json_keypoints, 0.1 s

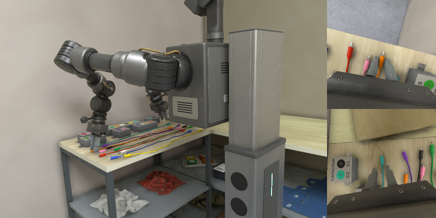R 606 -216 51, 10 -46 -88, -97 -23 0, 23. L 508 305 14, -1 26 -96, 100 6 0, 19. Base. Camera -517 761 380, 74 -64 -18, -66 -75 -5
{"right": {"points": [593.4, -161.5, 157.5, 626.7, -211.4, 51.4, 584.9, -221.0, 51.5]}, "left": {"points": [509.8, 273.9, 130.1, 527.8, 306.5, 14.4, 488.5, 304.3, 14.3]}, "base": [0.0, 0.0, 0.000]}

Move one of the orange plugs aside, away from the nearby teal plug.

{"right": {"points": [593.6, -161.9, 157.3, 626.9, -211.8, 51.2, 585.1, -221.5, 51.3]}, "left": {"points": [510.9, 268.3, 147.5, 529.1, 302.8, 32.3, 489.7, 300.8, 32.3]}}
